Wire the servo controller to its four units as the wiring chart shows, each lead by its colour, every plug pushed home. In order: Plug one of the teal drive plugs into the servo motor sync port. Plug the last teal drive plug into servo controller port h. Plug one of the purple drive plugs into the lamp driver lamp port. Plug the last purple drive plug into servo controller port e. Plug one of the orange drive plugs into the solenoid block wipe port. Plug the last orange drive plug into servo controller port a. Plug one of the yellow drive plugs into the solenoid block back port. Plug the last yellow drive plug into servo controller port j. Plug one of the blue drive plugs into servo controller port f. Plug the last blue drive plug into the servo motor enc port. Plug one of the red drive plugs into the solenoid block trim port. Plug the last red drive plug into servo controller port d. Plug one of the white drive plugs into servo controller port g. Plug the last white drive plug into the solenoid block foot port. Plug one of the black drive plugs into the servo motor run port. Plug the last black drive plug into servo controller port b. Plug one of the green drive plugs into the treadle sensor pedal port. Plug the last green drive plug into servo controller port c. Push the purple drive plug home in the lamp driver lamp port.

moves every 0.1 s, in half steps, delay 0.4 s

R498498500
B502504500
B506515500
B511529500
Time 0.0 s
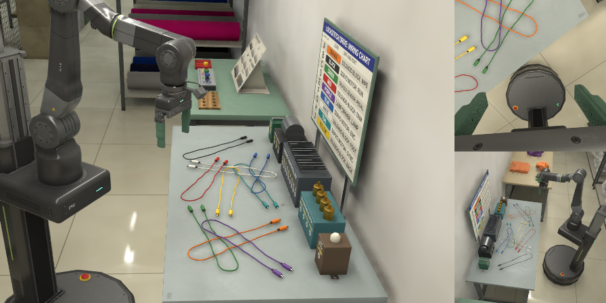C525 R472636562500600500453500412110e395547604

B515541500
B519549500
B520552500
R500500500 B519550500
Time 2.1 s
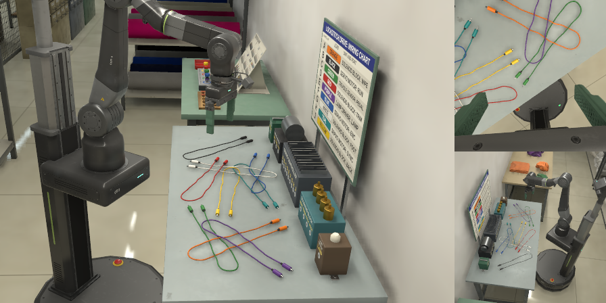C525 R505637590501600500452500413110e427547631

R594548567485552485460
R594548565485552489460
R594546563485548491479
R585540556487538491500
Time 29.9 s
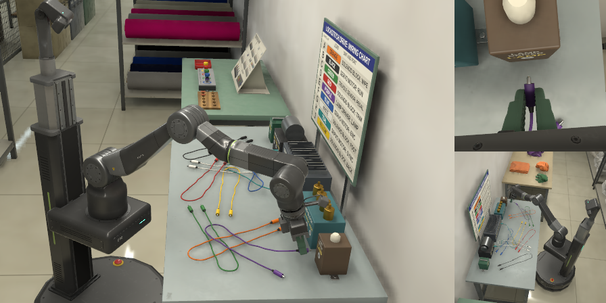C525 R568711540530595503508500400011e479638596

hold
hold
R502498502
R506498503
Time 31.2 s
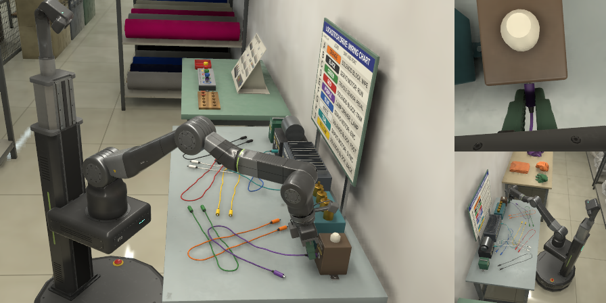C525 R575714540529596503508500400011e485647595

R500498502
R500498502
R500498502
hold
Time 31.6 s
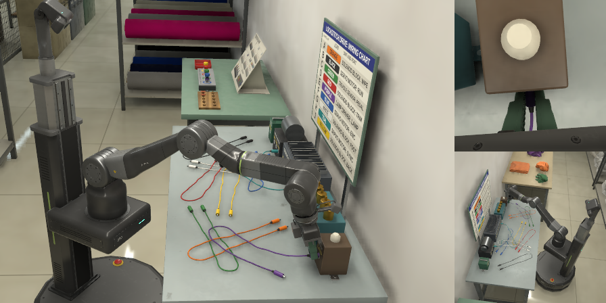C525 R576714540528596503508501400011e486650595

hold
R498498502500500500500
hold
hold
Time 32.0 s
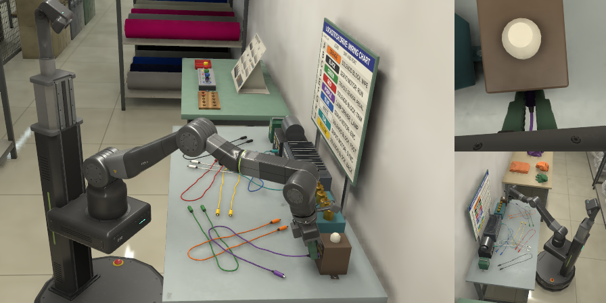C525 R576714540529596502508500400011e486648596

hold
R498498502500500500510
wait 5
R498494500
R494482499500500498500
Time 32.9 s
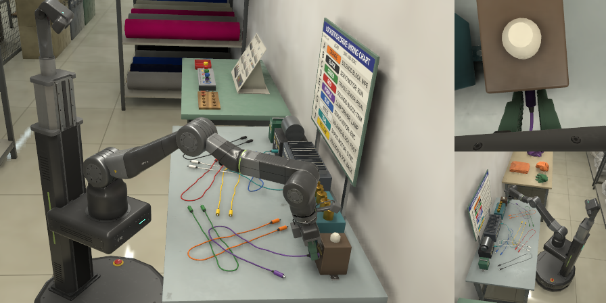C525 R576714540529596502508500400021e486648596

R488470501500502498500
R480460500500506500500
R470458495500516500500
R457464486500532500500
R442480478500546500500
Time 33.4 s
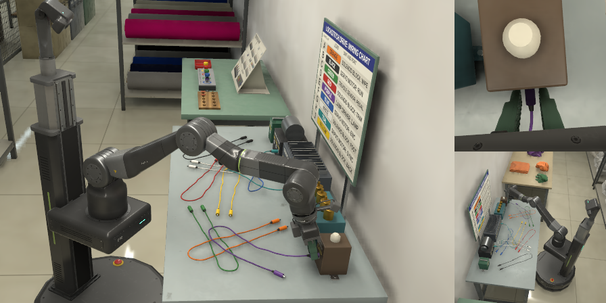C525 R575713540529596502508500400021e485647596

R430502471500560500500
R429516469500564500500
R436526474500554500500
R448528481500540500500
